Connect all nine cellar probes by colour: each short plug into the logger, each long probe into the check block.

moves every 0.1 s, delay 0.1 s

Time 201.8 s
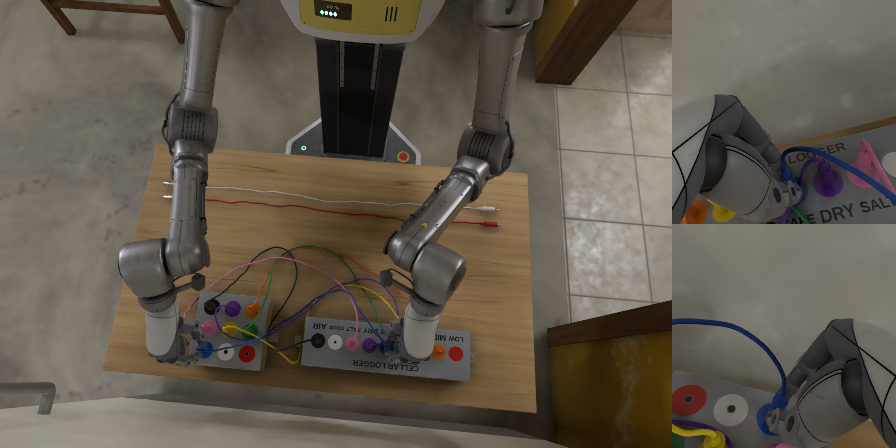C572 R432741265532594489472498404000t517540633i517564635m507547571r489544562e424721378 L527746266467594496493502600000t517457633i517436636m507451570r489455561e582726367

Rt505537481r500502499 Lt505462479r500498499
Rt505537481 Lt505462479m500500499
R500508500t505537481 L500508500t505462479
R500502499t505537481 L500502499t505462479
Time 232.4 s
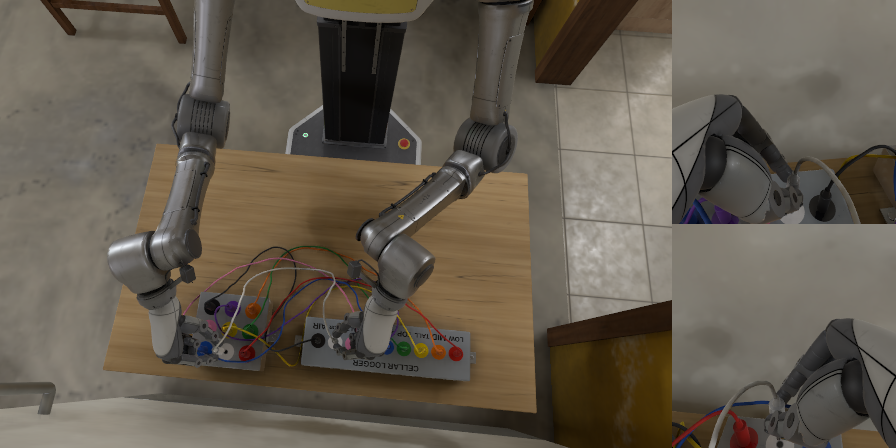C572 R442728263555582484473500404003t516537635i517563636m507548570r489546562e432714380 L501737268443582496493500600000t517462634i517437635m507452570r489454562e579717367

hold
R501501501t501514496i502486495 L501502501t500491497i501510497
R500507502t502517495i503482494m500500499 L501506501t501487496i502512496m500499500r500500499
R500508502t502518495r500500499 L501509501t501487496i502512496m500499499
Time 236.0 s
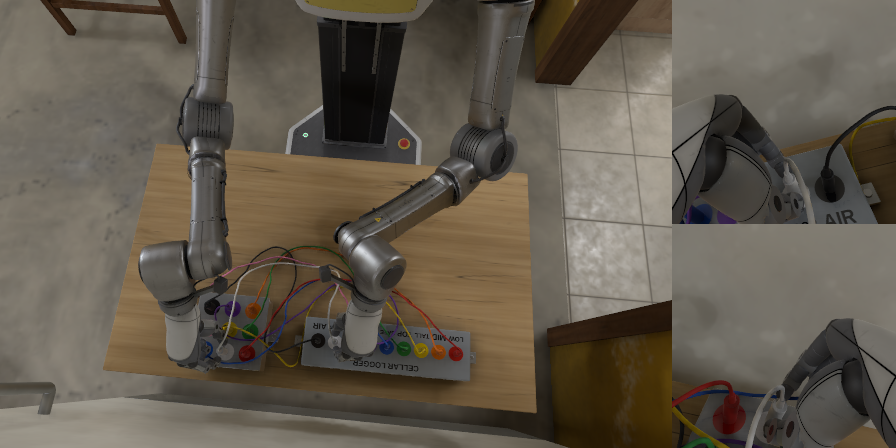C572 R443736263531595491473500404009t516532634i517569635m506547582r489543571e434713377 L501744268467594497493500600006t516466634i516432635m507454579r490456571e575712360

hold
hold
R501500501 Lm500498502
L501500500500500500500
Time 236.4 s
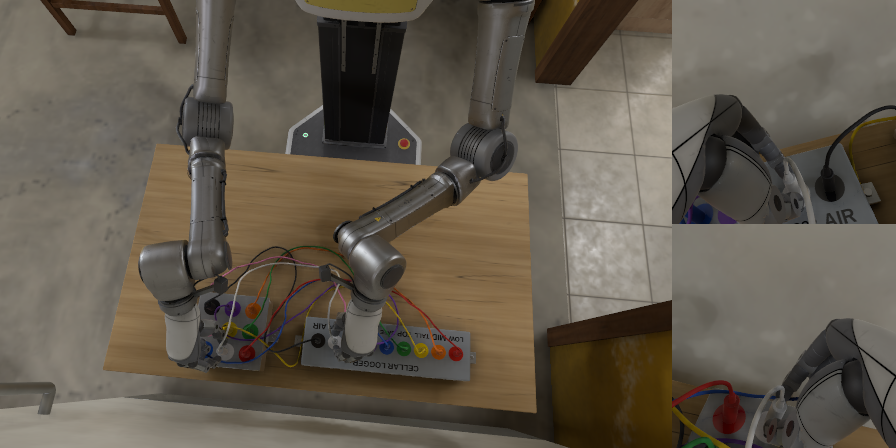C572 R443736263531595491473500404008t516533634i517568635m507547581r489543571e434713377 L501744268467594497493500600007t516466634i517433635m506452584r490456571e575712360

Lm500499501
Lm500500499
Lm500501498
Lm500501498
Lm500500499
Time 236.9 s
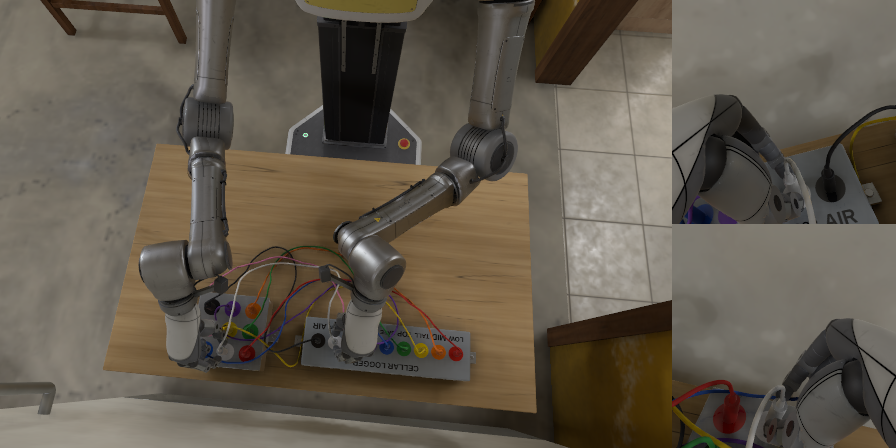C572 R443736264531595491473500404008t516533634i517568635m507547581r489543571e434714378 L501744268468595497493500600007t516466634i517434635m506452583r490456571e575712360

Lm500500499
R501499501 Lm500500499
hold
R501500501 L500500501m500501499
Rt500501500 Lt500499500i500501500m500501500
Rt501504500i500497500 L500500501t500496500i500504500
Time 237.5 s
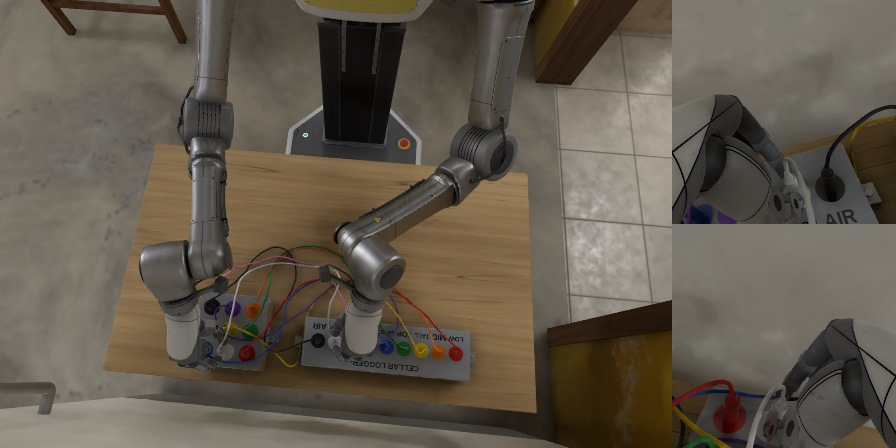C572 R443737264531595491473500404008t516533634i517568635m507547581r489543571e434714378 L501744268468595497493500600006t516466634i517434635m507453580r490456571e575712360

hold
Rt501504500 Lt500497500i500504500
Rt500503500i500497500 Lt500499500i500502500
Ri500498500 Lt502483494i503517493m500500498r500500498
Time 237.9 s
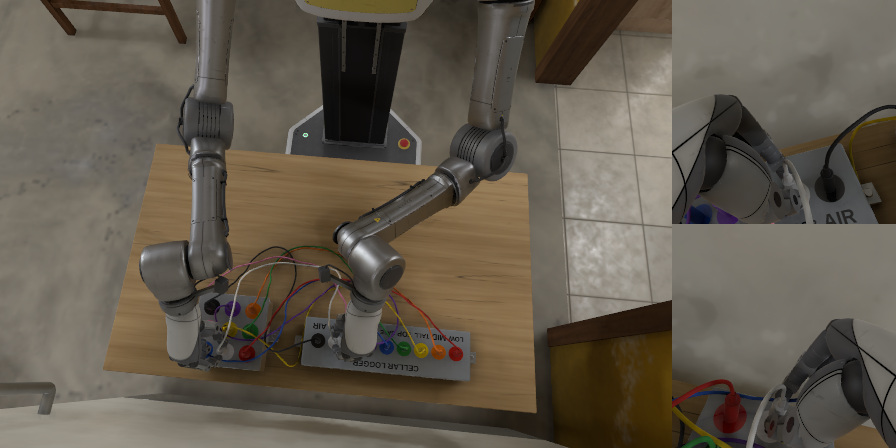C572 R443737264531595491473500404004t516536634i517566635m507547581r489543571e435714378 L500744268468595497493500600002t516463634i517437636m507453580r490456571e575712360

Rt502518494i503482494m500500497r500500498 Lt504468486i506532484m500500496r500500497
Rt504533485i506468485r500500497 Lt505460479i508538477
R501500501t505540479i508462478m500500496r500500497 L501500501t505461480i508537478m500500497r500500497
R501505501t505539480i508463479m500500497r500500497 L501503502t505462480m500500497r500500497
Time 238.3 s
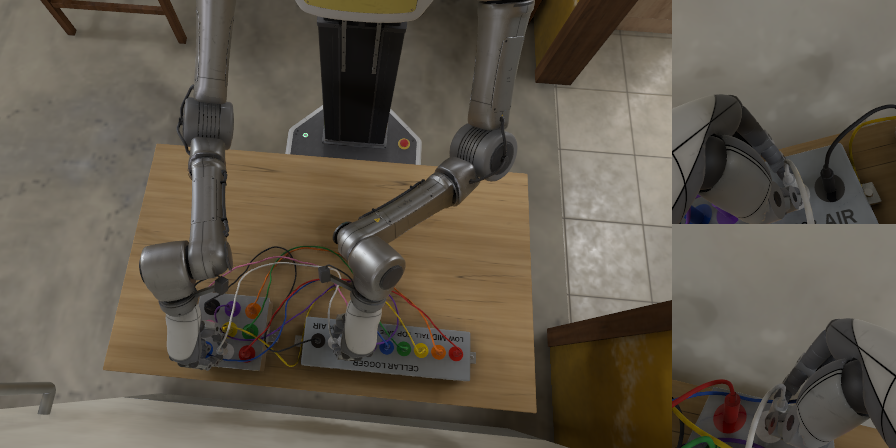C572 R443737263531595491473500404000t517539634i517563635m507547578r489543569e435714378 L500744268468595497493500600000t517461634i518439635m507453576r490456568e575712360

R501510502t505539480m500500497r500500497 L502507502t505462480m500500497r500500497
R500515503t505539480m500500497r500500497 L502511502t505462480m500500497r500500497
R500518502t505539480i508462479m500500497r500501497 L501513501t505462480i508538478m500500497r500499497
R500522502t505538480m500500497r500501497 L501515501t505462480m500500497r500499497
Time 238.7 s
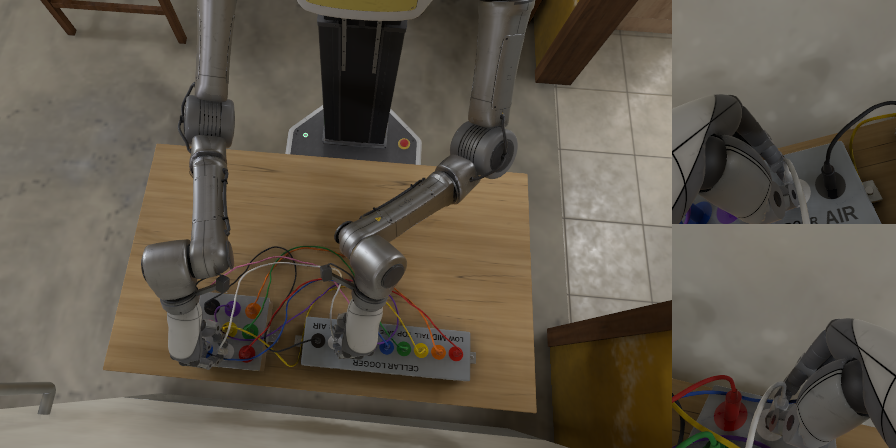C572 R443738264531594490473499404000t517540634i517563635m507547574r489543565e435714378 L501745269467594496493501600000t517460633i517439635m507453572r490456564e575712360

R500520501t505539480m500500497r500501497 L501515502t505462480m500499497
Rt505539480m500500497r500501498 Lt505462480r499499498
Rt505539480m500500497r500501498 Lt505463481m500499499
Rt505538480m500501497r500501499 Lt504464481r499499499
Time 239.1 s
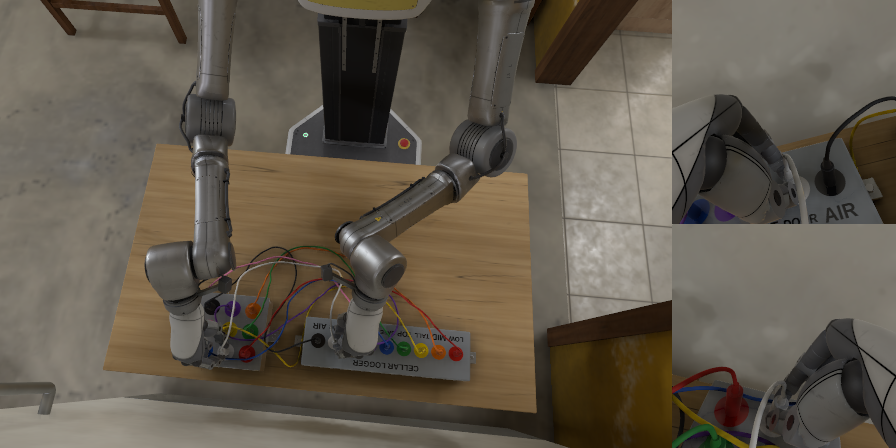C572 R443740264531595490473498404000t517540634i517563635m507547570r489546561e435714378 L501746269467594496493502600000t517458633i517437635m507452568r489454561e575713361

Rt505539480r500501499 Lt504464481r500499499
R500513502t505539480 L500511501t504464481
R500507501t505539480 L500506500t504464481
R500501500t505538480 L499501499t504464481
R500498500t505539480 L499498499t505464481
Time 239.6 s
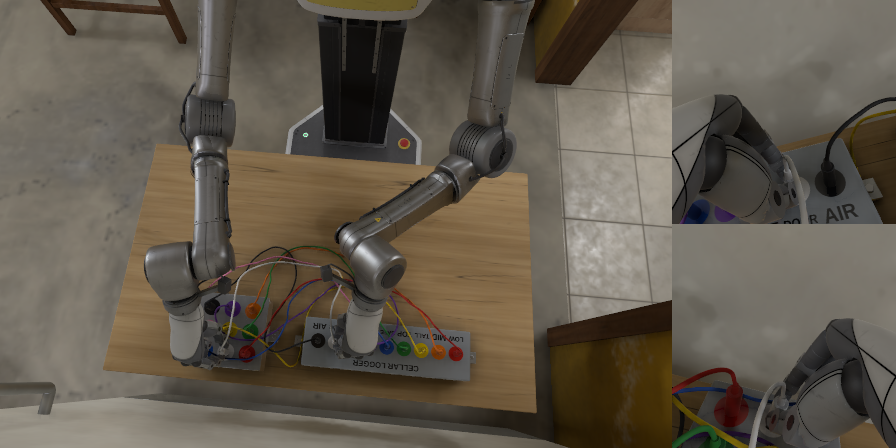C572 R443740264531595490473499404000t517539634i517563635m507548568r489547560e435714378 L501746268467594497493501600000t517459633i517438635m507451568r489454560e575712360

R500496500t505539479 L500496500t505463480
Rt505539479 Lt505463480
Rt505540479 L500497501t505463480
Rt505540479 Lt505463480
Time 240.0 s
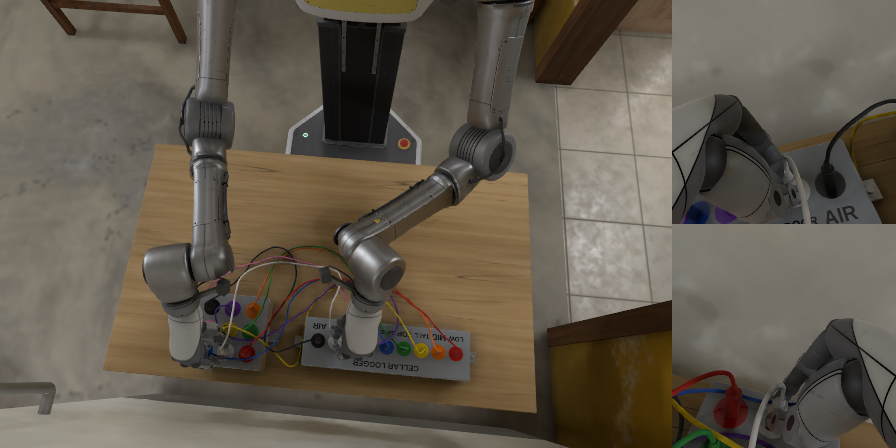C572 R443740263531595491473500404000t517539634i517563635m507548568r489547560e435714378 L501746268468595498493500600000t517459633i517438635m507451568r489454560e575712360

Rt505540479i508462478 Lt505463480
Rt505538481i508463479 Lt504465483i508538479
R501499501t502523490i504477489m500500502r500499503 L500500501t502479491i505524489m500501503r500501503
R501501501t499498498i501501498m500499505r500497507 L500501501t499503499i501500498m500501505r500501507
Rt497485500i497515500m500499510r500498507 L500502501t497516501i499485500m500501511r500502509
R501498500t497483501i496517501m500499511r500499507 L501498501t497517501i499483501m500500510r500502508
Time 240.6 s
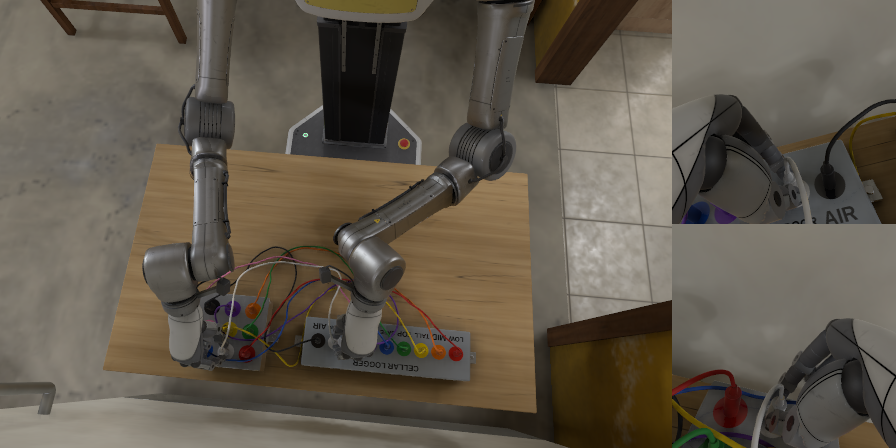C572 R443740264531595491473500404001t517538633i521564635m507548570r489545563e435714378 L501746268467595497493500600000t517461633i517438635m507453570r489455563e575712360

R500492500t498485501i497514501m500500509r500500509 L502489501i499485501m499500508
R499485501t499493500i499504500m500501505r500500508 L504480500t499504500i499496500m499499505r500501503
R499480502t499496500r500500506 L507472501i500501500m499499504r500500501e508491491
R498477503t500501500m500501500r501500500 L512468503t500499500m500500501
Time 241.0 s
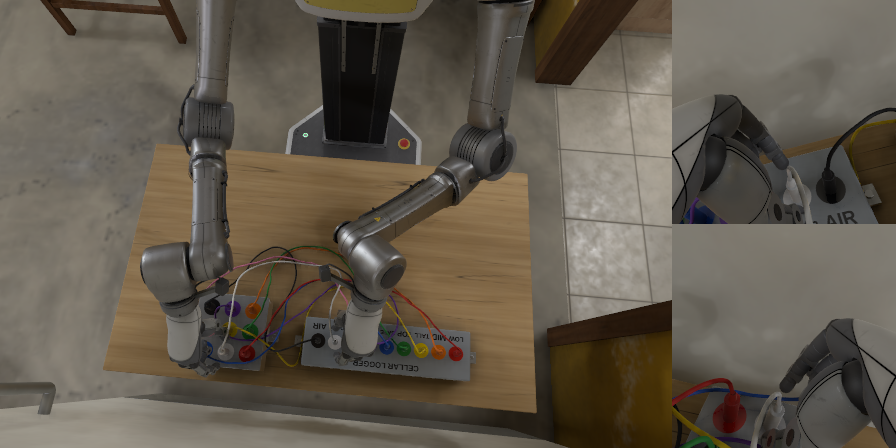C572 R443737263531595491473500404026t514522634i516580635m507547582r489544573e435713377 L501742268468595497493500600024t514477634i516421635m506453581r489457571e575712360

R496475505i500499500m500500498r500500497 L520466504m500500499
R493473507 L528467505
R490471510500499500500 L536470506500502500500
R489470514500497500500 L542474507500504500500
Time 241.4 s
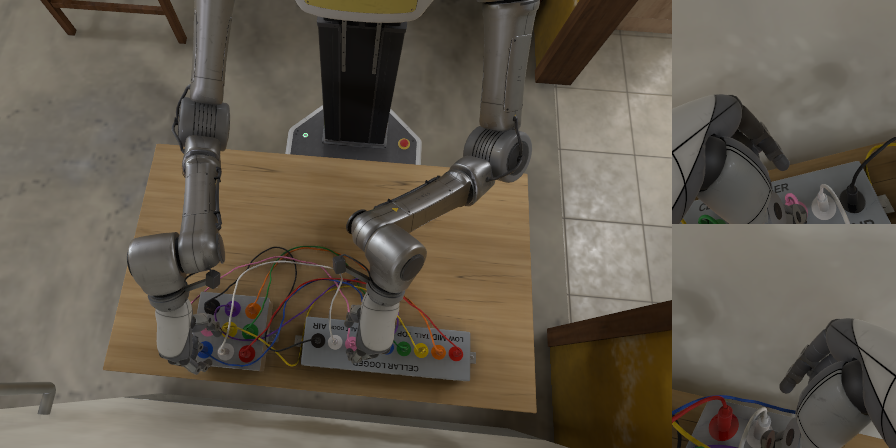C572 R441727265531595491473500404025t514522634i516579635m507548581r489544572e432712376 L509728269467594497492501600022t514476634i517423636m506453581r489457572e582709357

R488471519500494500500 L545477508501505500500
R488473523500492500500 L547480508501506500500e541489503
R488476527500492500500 L548483509500508500500
R490480530501492500500 L548485509500508500500
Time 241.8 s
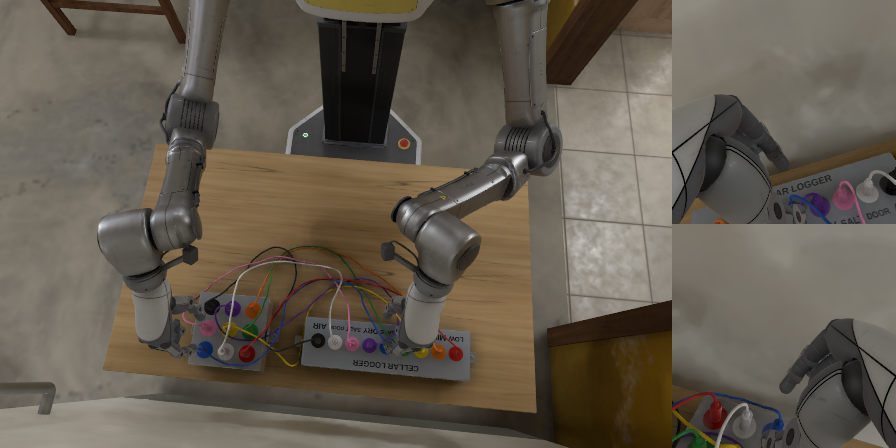C572 R436715272532595493480499402024t514523634i516579635m507547581r489544572e426711378 L527718272467594499499500600022t514476634i517423636m506453581r489457572e598706359

R491482531501492500500 L548485509501507500500
R493485530501492499500 L547487510501507500500
R494489528501493499500 L546488511500507500500
R496491527501494500500 L543489512500507500500
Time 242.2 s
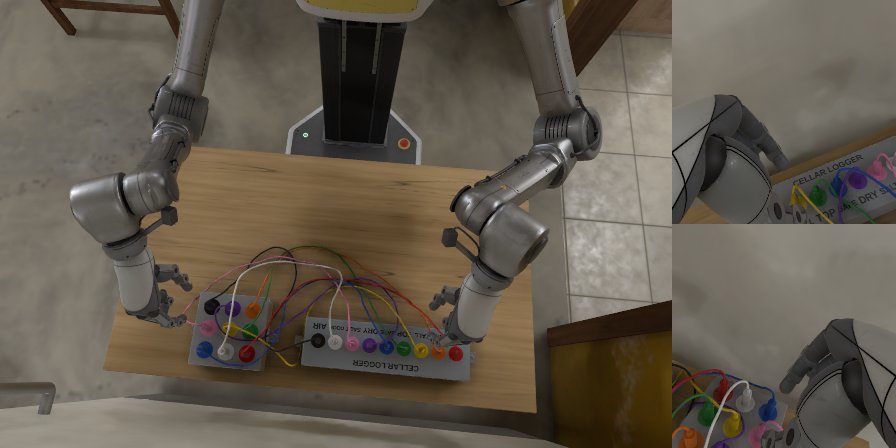C572 R432707284532595496490499400024t514523634i516579635m507547581r489544572e420712383 L547712275467594503510500599022t514476634i517423636m506453581r489457572e616702364

R497493525500494500500 L538490512500506500500
R498494522500495500500 L533492513501505500500
R498496520501496499500 L528494514501505500500
R499497517501496499500 L522495514500504500500
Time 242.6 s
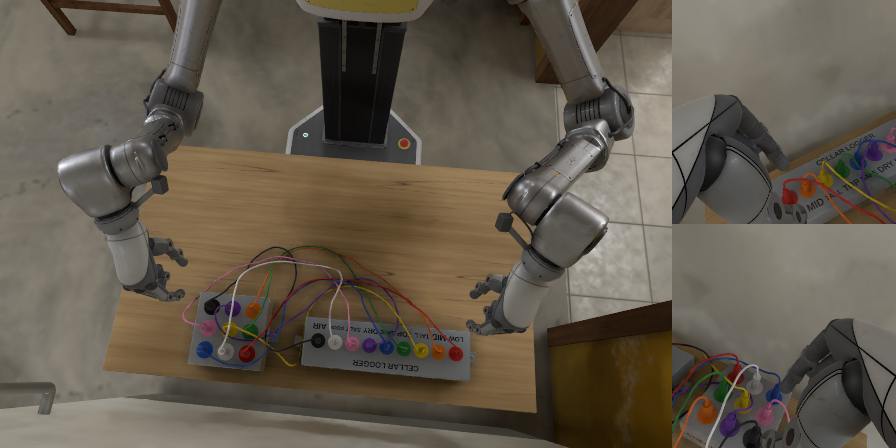C572 R431704295532595499499499400024t514523634i516579635m507547581r489544572e416714387 L563709280468594506519501598022t514476634i517423636m506453581r489457572e629698371

R500498514500496500500 L515497513500503499500
R500499511 L508497512
R499499507501499500500 L503498507500501500500
R499499503
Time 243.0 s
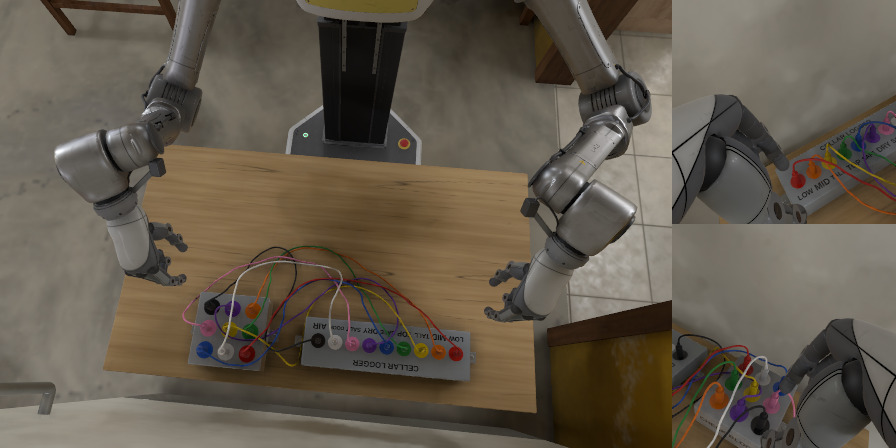C572 R431703300532595500503499400024t514523634i516579635m507547581r489544572e415715391 L571707285469595507524500597022t514476634i517423636m506453581r489457572e635696376

L500500501
hold
hold
hold
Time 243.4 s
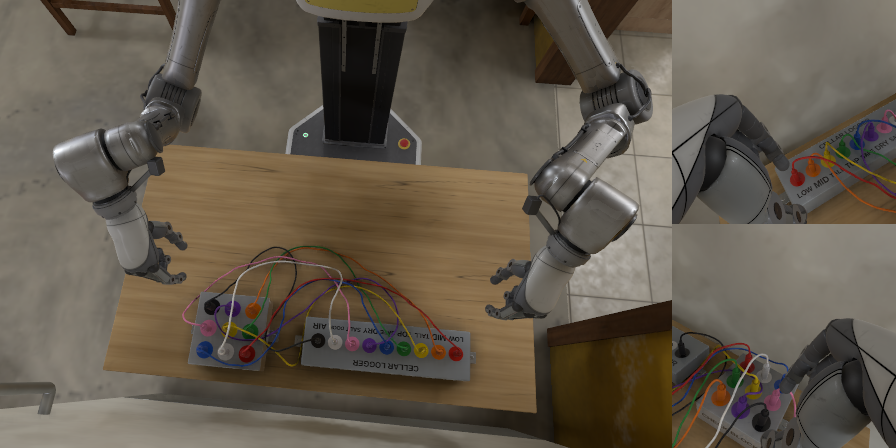C572 R431703301532595501504500400024t514523634i516579635m507547581r489544572e414715390 L571707286468595507524500597022t514476634i517423636m506453581r489457572e636696376

R499499502 L499499502
R499499502
hold
hold
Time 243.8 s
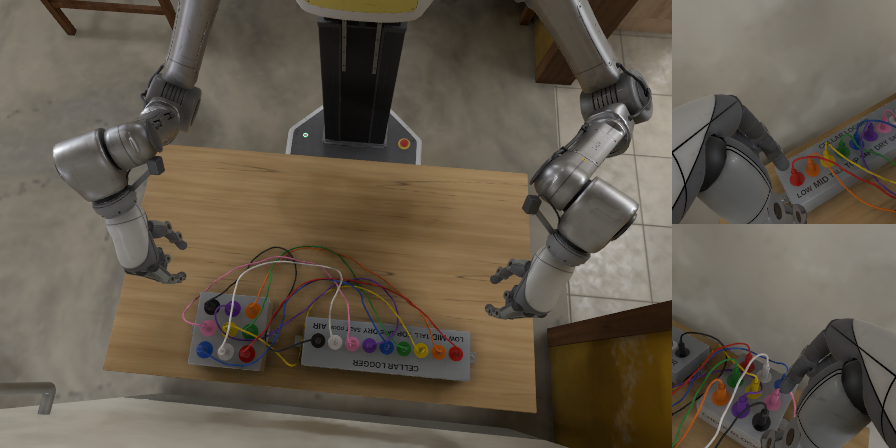C572 R431703301532595501504500400024t514523634i516579635m507547581r489544572e414715391 L571707286468595507524501597022t514476634i517423636m506453581r489457572e636696376

hold
hold
